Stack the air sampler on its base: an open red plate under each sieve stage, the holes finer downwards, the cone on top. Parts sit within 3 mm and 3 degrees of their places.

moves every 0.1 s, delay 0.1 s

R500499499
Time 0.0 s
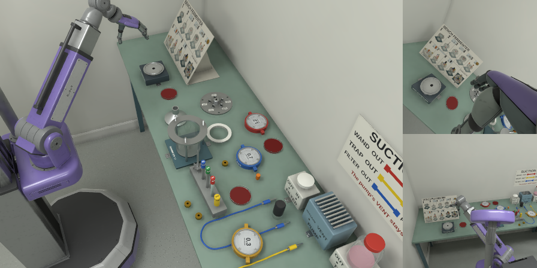C548 R425717585500600500590500544093t515490622i521603619m504605623r487605619l472601598e391681552

R502502499
R505508499
R511519500
R518530501
R524540502
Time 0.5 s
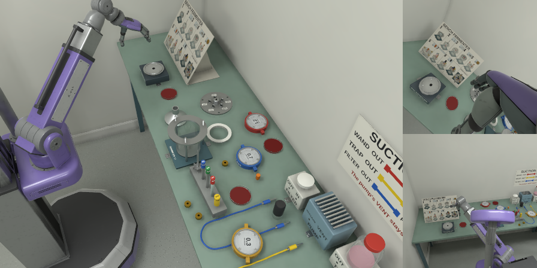C548 R428721585500600500590500544093t515490622i521603619m504605623r487605619l472601598e393684552

R527547502
R528550503
R529551502
R528550503
R528551502
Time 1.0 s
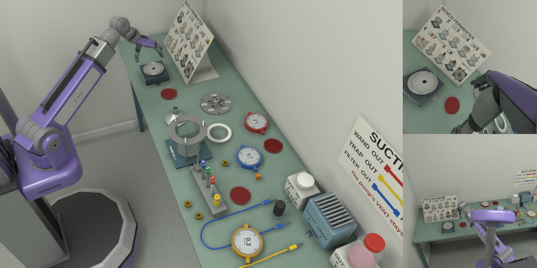C548 R441745586500600499590501544093t515490622i521603619m504605623r487605619l472601598e403703553

R527552503
R527552502
R525552502
R523553502
R519552502
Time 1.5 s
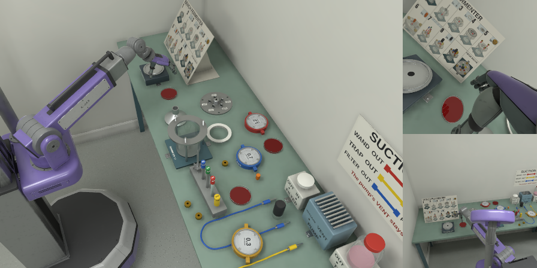C548 R454771588500600499590501544093t515490622i521603619m504605623r487605619l472602598e414724554

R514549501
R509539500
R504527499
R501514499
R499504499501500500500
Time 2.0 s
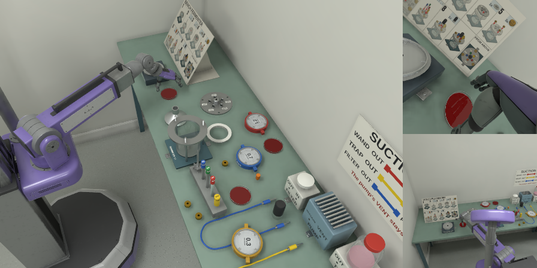C548 R459791589500600500590500544093t515490622i521603619m504605623r487605619l472601598e419742555

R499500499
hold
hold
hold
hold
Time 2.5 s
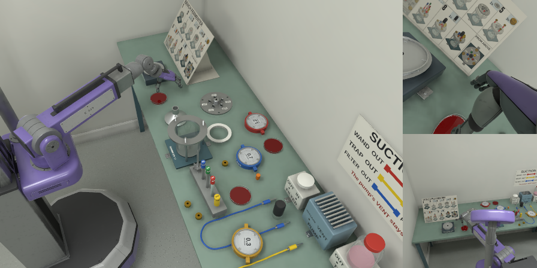C548 R459792589500600500590500544093t515490622i521603619m504605623r487605619l472601598e419743554

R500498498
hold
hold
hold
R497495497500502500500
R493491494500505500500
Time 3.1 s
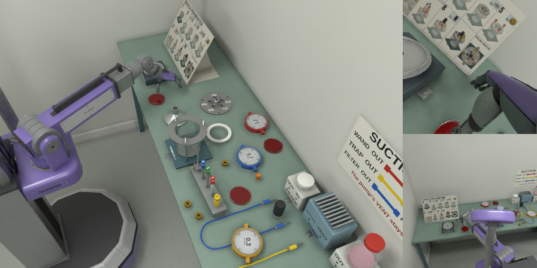C548 R459791588500600500590500544093t515490622i521603619m504605623r487605619l472602598e419743554

R485485488500510500500
R478481483500515500500
R473482480500518500500
R473489480500519500500
R478503483500519500500
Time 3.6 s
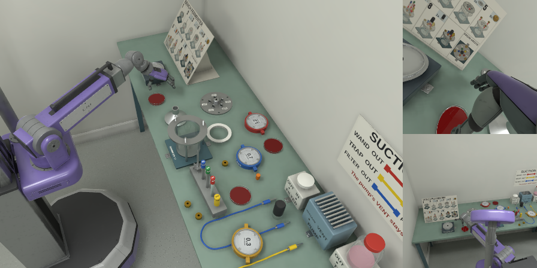C548 R450784582500600501597500524093t515490622i521603619m504605623r487605619l472602598e409738552

R484515487500517500500
R492520493499512500500
R496517497499507500500
R499510499
R500503499
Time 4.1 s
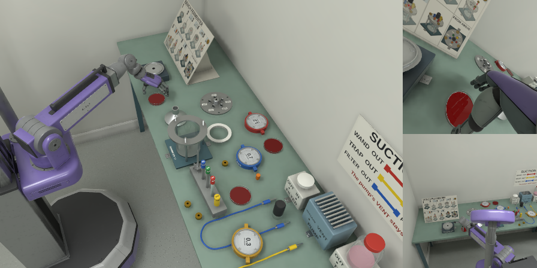C548 R444791578501600500600499502093t515490622i521603619m504605623r487605619l472602598e401742553

hold
hold
R500505499
R500510499
R500514499
R500514499
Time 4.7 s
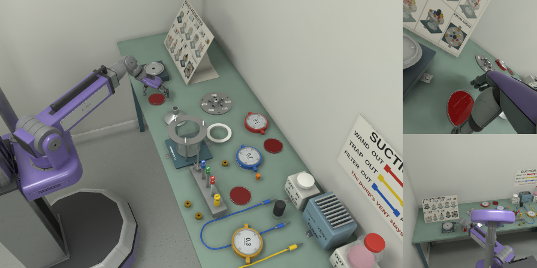C548 R444793578500600500600500502093t515490622i521603619m504605623r487605619l472602598e401745553

R500512499
R500509498
R500505498
R500501499
hold
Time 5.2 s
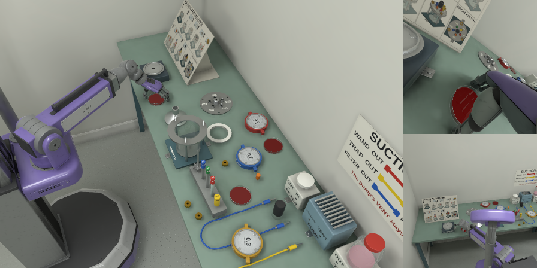C548 R444799578500600500600500502093t515490622i521603619m504605623r487605619l472602598e401749553

hold
Rt500503500i500497501m500497500r500497500l500498501
Rt500507500i500494502m500493500r500493500l500495503
Rt500510500i500491503m500490500r500490500l500493504
Rt500511500i500490503m500489500r500489500l500494503
Rt500502500i500499500m500499500r500495500
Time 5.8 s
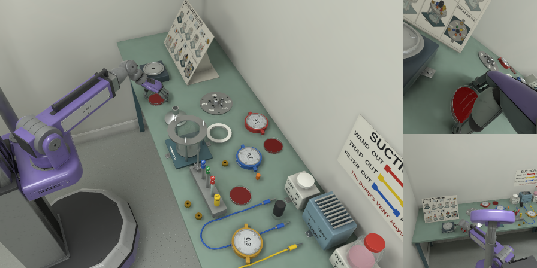C548 R444799578500600500600500502084t515498622i521597621m504597623r488597620l472596601e401749553

Rt500506501i500499500m500500501r500498500l500498501
Rt500511501i500497501m500499500
Rt500512501i500495501m500497500
Ri499494501m500496500r500499500
Rt500511500i499493501m500495500r500497500l501499500
hold
Rr500498500
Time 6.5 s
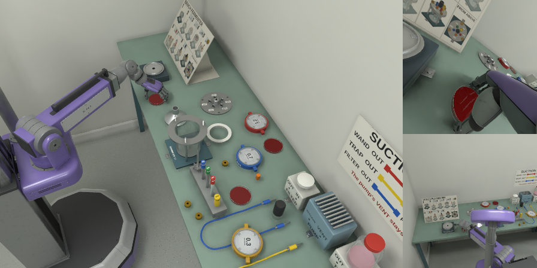C548 R444799578500600500600500502082t515500622i521596621m504597623r487593620l472593603e401749553

hold
R500498499
R500492499
R500485501
R499474510
R497467522
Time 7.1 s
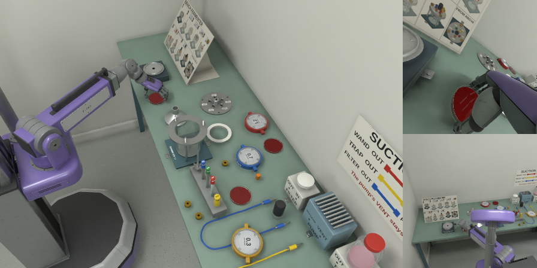C548 R444796578500600500600500502082t515499622i521595621m504597623r487593619l472592603e401747553

R494464537
R493467546
R492471553
R492476555
R492481557501500501500
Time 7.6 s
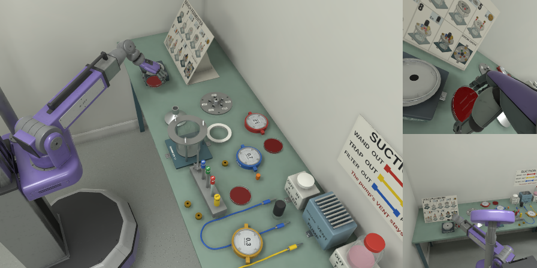C548 R442781596500600500600500502082t515499622i521595621m504597623r487593619l472592603e401734570

R491486557
R491496553
R493505546
R496512529
R498513512t499512500i500495501
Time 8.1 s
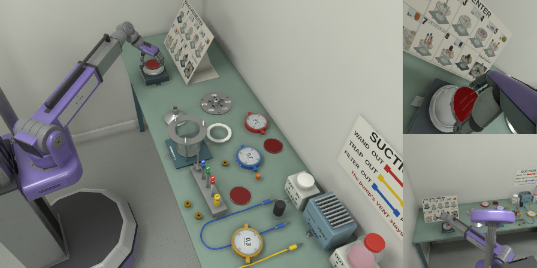C548 R438777623500600500600500502082t515499622i521595621m504597623r487593619l472592603e400730596

R499508502
R500503499
hold
R500499498
hold
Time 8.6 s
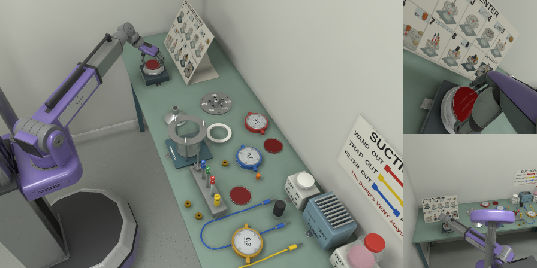C548 R437781627500600500600500502082t515500622i521596621m504597623r487593619l472592603e400733599

R499501499
R499506499
R499509499
R499509499
R500508499
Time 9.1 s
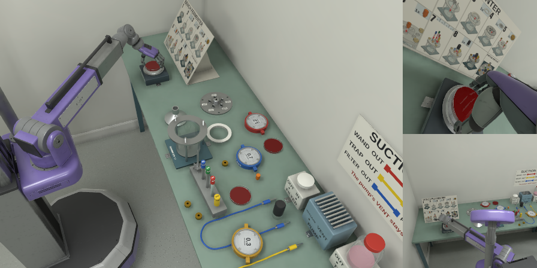C548 R437784627500600500600500502082t515500622i521596621m504597623r487593619l472592603e399735599

R500507499
R500504499
hold
hold
R500500499t499509501i500497501r500498500
Rt498500502i500507498m501502499r500501500
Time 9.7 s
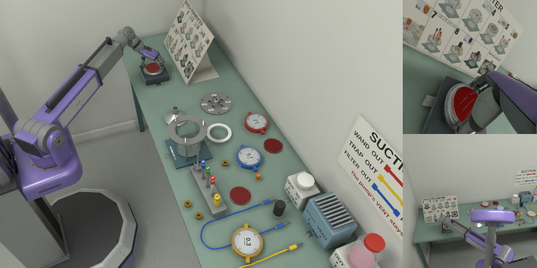C548 R437786627500600500600500502082t515500622i521596621m504597623r487593619l472592603e399738599

Rt501483499i500519492m501513495r500512497l499507497
Rt501470489i500532480m500529485r500524491l497519489
Rt501468484i500525482m500530483r500535482l497525482
Rt500478484i500515487m500519487r500526485l497523480
Rm500508494l499513486
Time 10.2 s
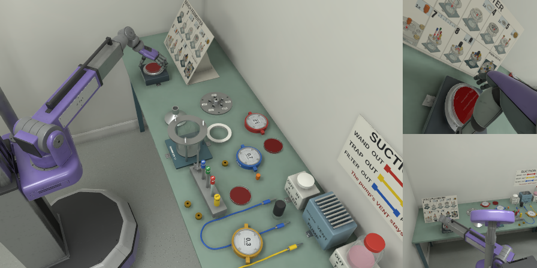C548 R437787627500600500600500502093t515473615i521624606m504622611r487616611l470609594e399738599

Ri500503496m500504496r500507494
Rt500499498l499504494
R500495499t500502501i500494505m500497503r500496504l501497504
R500489499t500506504i500489510m500492508r500491508l502493508
R502482493t500509507i500489510m500489510r500488510
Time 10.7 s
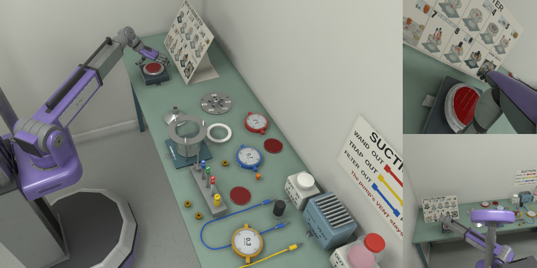C548 R437786627500600500600500502093t515463605i521629600m504631604r487632600l469623579e399738599

R506475482500499499500t500511508i500489508m500488509r500488509l502493508
R511472468t500511507i500494504m500488508r500489508l501493507
R516475456500499500500t500510506i500494504m500495504r500496503l501493506
R520479448500499500500t500508504i500496503m500496503r500496503l500497503
R521482444499498500500t500503503i500499500m500501499l500498502
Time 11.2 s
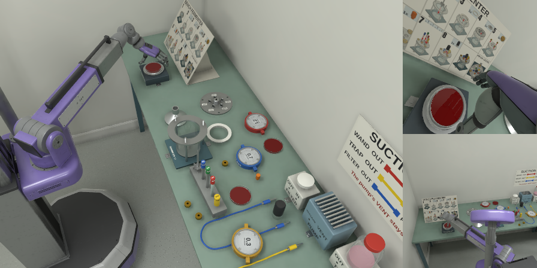C548 R441775616500600501600500503093t515478615i521614612m504614617r487615614l471610592e402729589

R521483444t500499500i500498501m500498500
R521484444500499500500t500494496m500498501
R521484445500499500500t500499498
R521484445500498499500t500503500i500501500m500501500
R521484445t500506502i500499500
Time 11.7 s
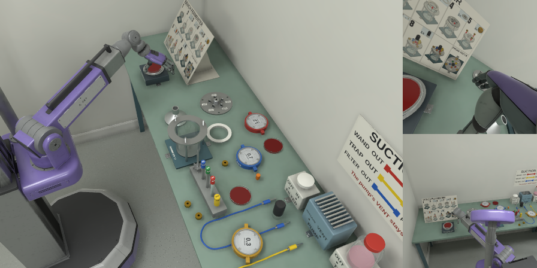C548 R451768590500600501600500506093t515479616i521611614m504613618r487613615l471608594e409723564

R521484444499499500500t500501500i500500501m500500501
R521483445499499500500t500501500i500499500m499500500
R521484445500498500500t500504502i500498501m500498501
R521484444t501500501i500499500
R521484444t500499500
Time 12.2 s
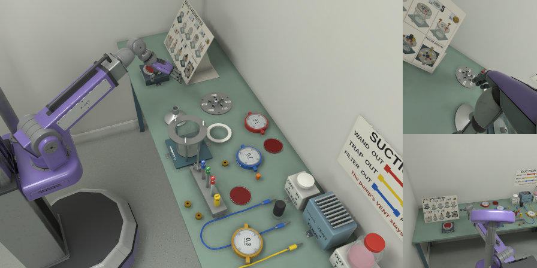C548 R461760563500600501600500509093t515483618i521610615m504613618r487613615l471608594e416717540

R522484444499499499500i500501500
R522485445
R522486444499499500500
R521487445
R521487444
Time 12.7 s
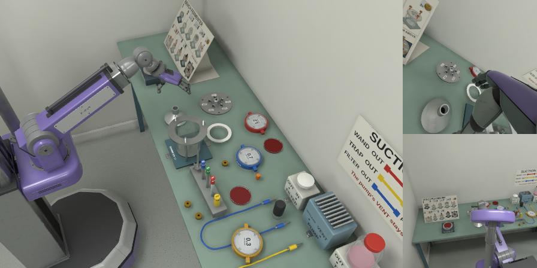C548 R471753536500600500599500511093t515483618i521611615m504612619r487613615l471608594e424712517

R521488443
R521490443
R521491443
R521493443
R520495443
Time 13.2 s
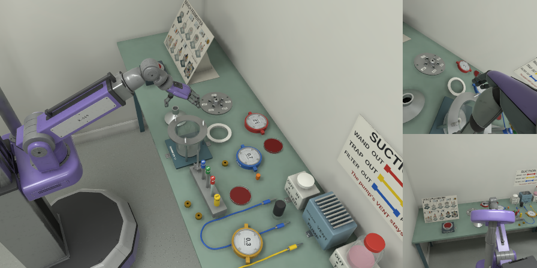C548 R481747508500600500599500511093t515483618i521611615m504612619r487613615l471608594e432708496

R520498443
R520500443
R521502443500501499500
R521504443500502499500
R521507443
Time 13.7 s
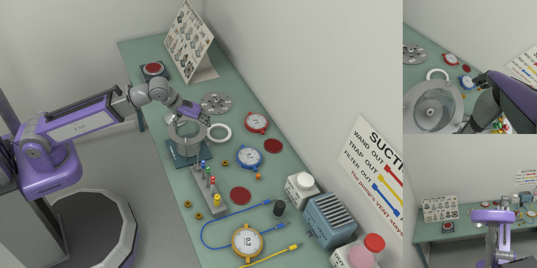C548 R491747481500600501599500511093t515483618i521611615m504612619r487613615l471608594e441707473

R520510444499503500500
R521512444499503500500
R521513445499503500500
R521515446499503500500
R522516447499503500500
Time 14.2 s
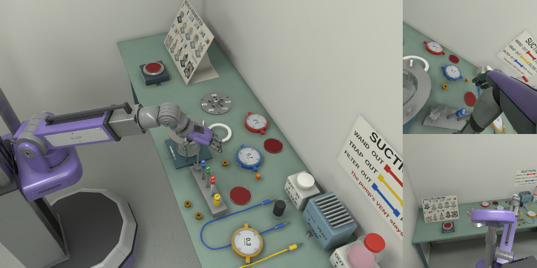C548 R501752453500600501600500507093t515483618i521611615m504612619r487613615l471608594e451710452

R523518448500503499500
R524519448500504499500
R524520449499504499500
R525521450499504500500
R525521452499504500500
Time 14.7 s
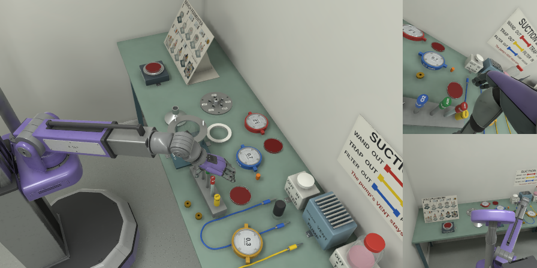C548 R513761427500600501600500502093t515483618i521611615m504612619r487613615l471608594e462717431

R527523451499505500500
R528523453500505499500
R529523453500505499500
R529524454499504500500
R530525456499505500500
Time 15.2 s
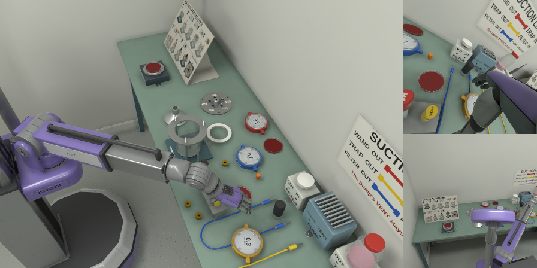C548 R526773403500600501600500494093t515483618i521611615m504612619r487613615l471608594e475726411

R528527460499505499500
R524530466500506499500
R517528476500505499500
R509522489
R503513497499502499500
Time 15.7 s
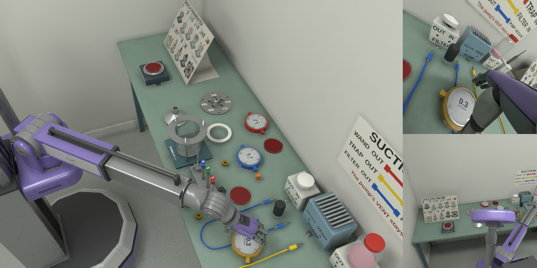C548 R538787384500600501599500486093t515483618i521611615m504612619r487613615l471608594e488738396

R500506501499501500500
hold
hold
hold
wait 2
R499498502
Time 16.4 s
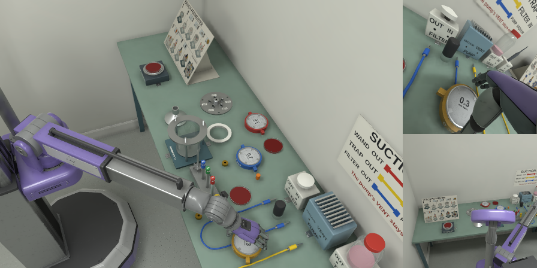C548 R539790384500600500599500484093t515483618i521611615m504612619r487613615l471608594e489741396

hold
hold
hold
R501505501
R503511501
R503516501
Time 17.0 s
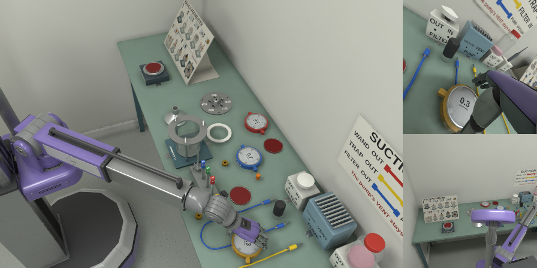C548 R539791384500600500599500484093t515483618i521611615m504612619r487613615l471608594e489742396

R501518500
R499517500
R499513500
R499506501
hold
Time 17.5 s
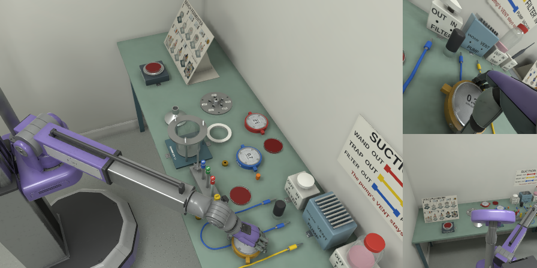C548 R540799384500600500599500484093t515483618i521611615m504612619r487613615l471608594e490749396

hold
R499499500
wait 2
Rt500502501i500498501m500499501r500498501l500493505
Rt500506503m500496503r500494503l500491506
Rt500509504m500492504r500491504
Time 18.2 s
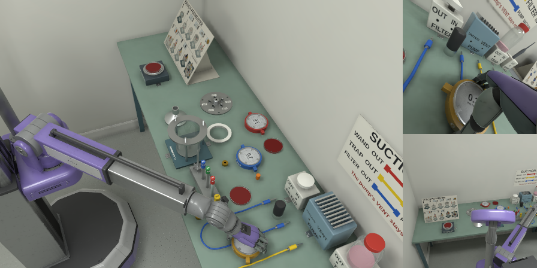C548 R540800384500600500599500484093t515483618i521611615m504612619r487612616l471605596e489749396

Rt500511503i500499500m500490503r500489503
Rt500502500i500496502m500499500r500501499l500501500
Rt499510502i500494503m500498500r501499501
Rt499519503i500491503m500497500r501501501
Ri500491503m500495501r500501500
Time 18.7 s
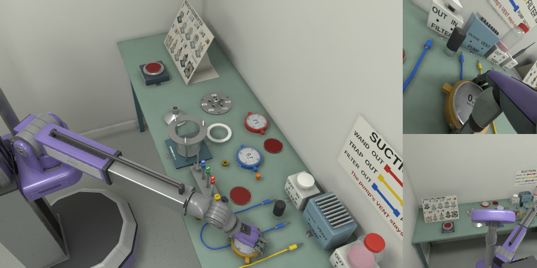C548 R540800384500600500599500484093t516486620i521609616m504609621r487608618l471601599e489749396

Rt499520503i499487504m500492502r500495502
Rm500490503r500492503l501499501
Rr501494502
Rm501492502
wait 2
R500495500t498520503r501497501
R500490500
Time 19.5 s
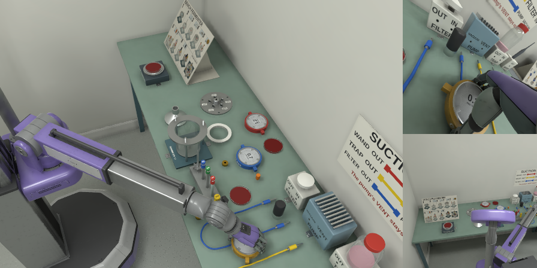C548 R540799384500600500599500484093t516487621i521608617m504609622r487607618l472600599e489749396

R500481500
R499476501
R499477501
R499482501
R499489500
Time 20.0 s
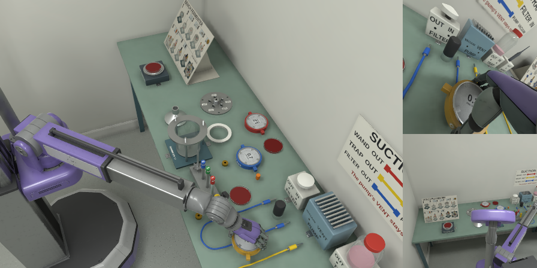C548 R540791384500600500599500484093t516487621i521608617m504608622r487607618l472600599e489743396

R499494500
hold
hold
R500497507
R500496515500501500500
R501493530
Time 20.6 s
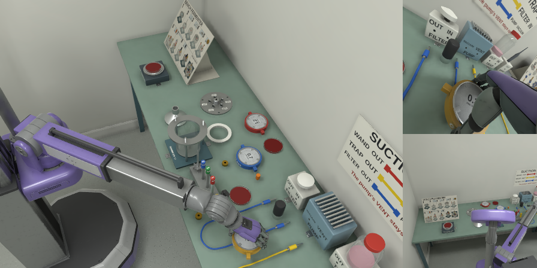C548 R540790385500600500599500484093t516487621i521608617m504608622r487607618l472600599e490741397

R501491542500502500500
R502490553500502500500
R501489558500502500500
R500489560500502500500t497520502m501493501
R498489561500502500500
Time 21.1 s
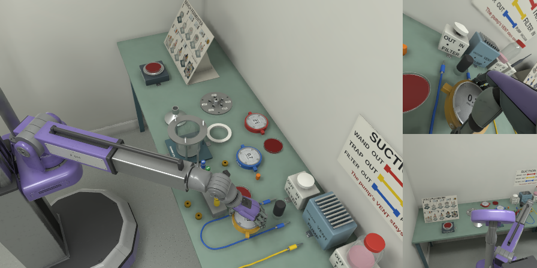C548 R541786405500600500598500481093t516487621i521608617m504608622r487607618l472600599e490738416

R497490561500502500500
R495490560500502500500
R494491560
R493490561
R492490561r500495502
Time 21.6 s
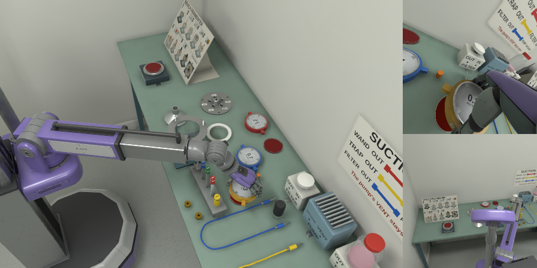C548 R540782434500600500597500478093t515488621i521608617m504609621r487608618l472600599e488734442

R491490560
R490491559t499518503
R489491559
R488490559
R488490559501499500500
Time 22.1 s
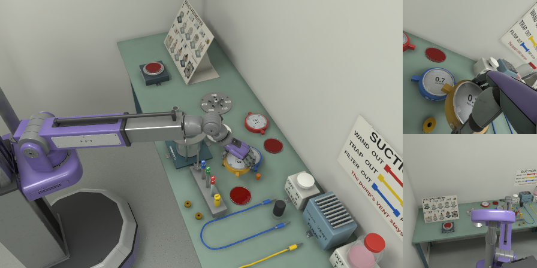C548 R536778464500600500597500478093t515487621i521608617m504609621r487608618l472600599e483731468

R487490558501498500500
R485491558
R483492558500497500500
R481493557500497500500
R477494555500496501500
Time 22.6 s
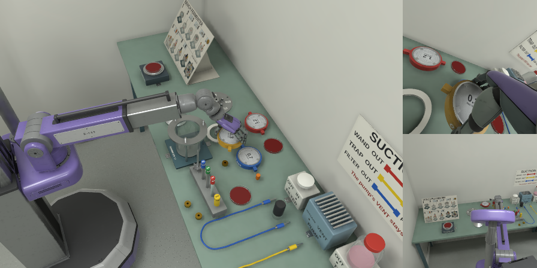C548 R530774493500600500598500480093t515487621i521608617m504608621r487607619l472600599e477728492

R473495554501496501500
R470496552501495500500
R468496551501495500500
R466497550500495500500
R464498549500495500500
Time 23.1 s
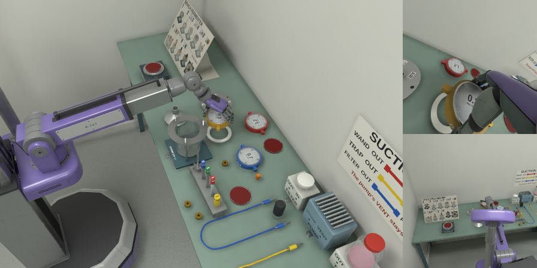C548 R518773520500600500599500487093t515487621i521608617m504608621r487607619l472600599e466727512

R463499548501495500500t499519502r501494502
R462500548501495501500
R463500547500495501500
R463500547500495500500
R463499547501494500500
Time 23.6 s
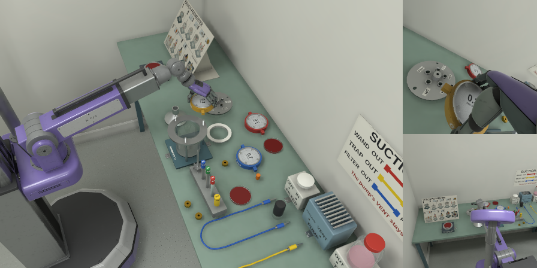C548 R500773544500600500600500495093t516487621i521608617m504609621r487607619l472600599e450727530

R462500547501494501500
R462500547501495501500
R462500547500495500500
R462500547500495500500
R463500547500494500500
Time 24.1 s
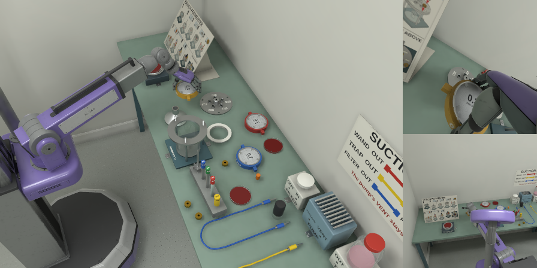C548 R482774568500600500600500504093t516487621i521608617m504609621r487607619l472600599e435728548

R463501547501494501500
R462501547501495501500
R462500546501495501500
R462500546501495500500
R463500546501495500500
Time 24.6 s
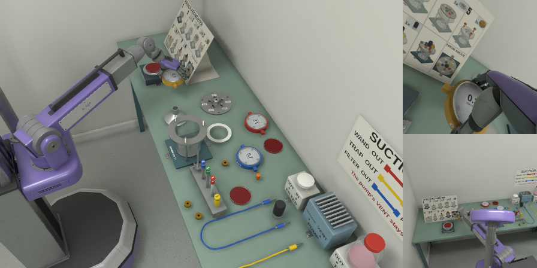C548 R464775592500600500599500513093t516488621i521608617m504609621r487607619l472600599e421729566

R463500547500495500500
R463500546500495501500
R462501546500496501500
R465502543501496500500
R469504538501495500500
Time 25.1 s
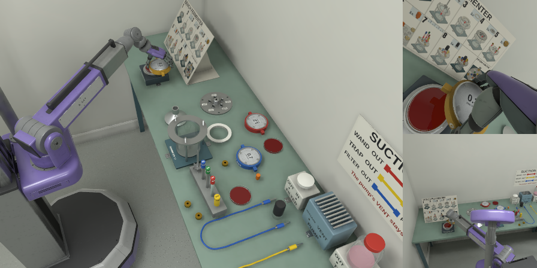C548 R446776615500600499598500521093t516488621i521608617m504609621r487607619l472600599e407729584

R479507526t497518502i498488503r502494502
R489508513500497501500
R496505503
R499501500
R500499499501500500500
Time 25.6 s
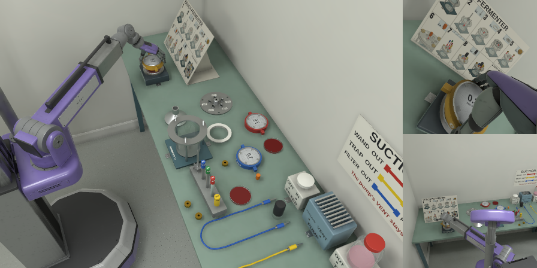C548 R437779627500600499597500526093t516487621i521608616m504609621r488607619l472600599e400732594

hold
hold
R501504497
R501510496
R501512497
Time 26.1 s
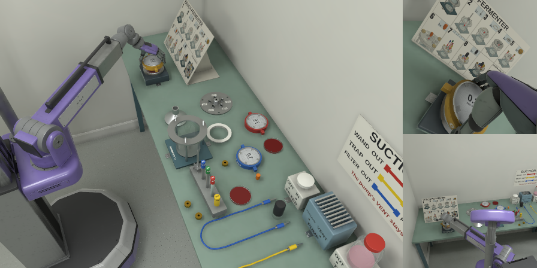C548 R437780627500600500597500526093t516487621i521608616m504609621r488607619l472600599e400733593

R500511498
R500508499
R500507499
R500505499
R500503499
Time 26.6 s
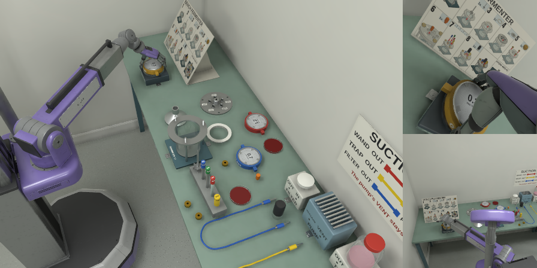C548 R437786627500600500597500526093t516487621i521608616m504609621r488607619l472600599e401738593

R500501499
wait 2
Rt498509501i500494502m500496501r500497501
R500499499t501500500i500499500m500499500r500499500
Rt500499500i500501500m500501500r500501500
R500498499t500499499i500501499m500501499r500501500l500501499
Rt499499499m500501499r500501499
Ri500501499m500501499r500502499l500502499
